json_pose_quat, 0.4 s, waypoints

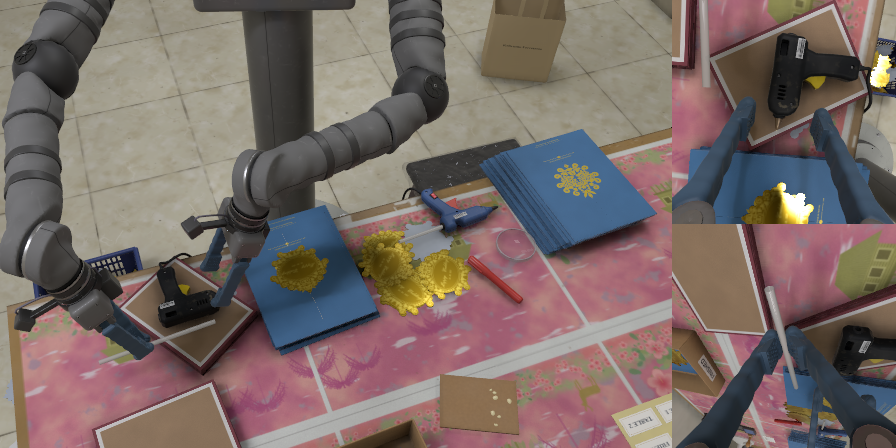R 728 -219 117, 10 38 -92, -87 -42 -27, 5. L 595 -109 94, 12 -38 -92, -95 -31 0, 62. Camera 1278 51 1109, -62 4 -78, 5 100 1
{"right": {"position": [0.728, -0.219, 0.117], "rotation": [0.192, -0.840, 0.504, 0.057], "gripper": 0.005}, "left": {"position": [0.595, -0.109, 0.094], "rotation": [0.121, 0.791, -0.576, 0.165], "gripper": 0.062}}

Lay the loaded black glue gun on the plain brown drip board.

{"right": {"rotation": [0.195, -0.839, 0.504, 0.062], "gripper": 0.000}, "left": {"position": [0.601, -0.131, 0.045], "rotation": [0.120, 0.790, -0.577, 0.167]}}
